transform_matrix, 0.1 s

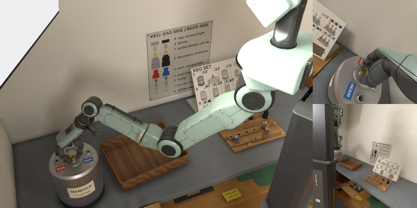R 682 333 1034, 1 -1 -100, 53 85 0, 25, tips 19 34 149, 30 78 150, 8 78 150, -14 49 80. Base. Camera -234 819 2115, 51 -58 -64, -76 -64 -3
matrix: -0.849 0.528 0.009 0.682 0.528 0.849 -0.009 0.333 -0.013 -0.003 -1.000 1.034; gripper: 0.025; thumb: 0.019 0.034 0.149; index: 0.030 0.078 0.150; middle: 0.008 0.078 0.150; ring: -0.014 0.049 0.080
base: 0.000 0.000 0.000

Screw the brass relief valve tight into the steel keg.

matrix: -0.919 0.394 -0.003 0.682 0.394 0.919 0.002 0.333 0.003 0.000 -1.000 1.034; gripper: 0.017; thumb: 0.019 0.038 0.149; index: 0.030 0.073 0.150; middle: 0.008 0.073 0.150
